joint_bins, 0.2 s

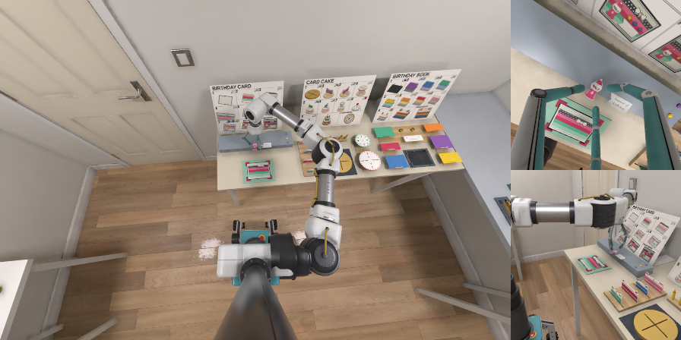R joints 93 19 -86 68 -93 92 -46, 636 -12 77, 0 0 -100, 8 -100 0, 50, tips 0 -31 199, 27 15 199, -27 15 200. Torso joints 285. Base. Camera 113 -6 984, 36 0 -93, -2 -100 0

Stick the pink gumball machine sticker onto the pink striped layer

127 128 128 128 128 127 128 73 128 128 128 128 128 128 128 128 128 128 128 128 128
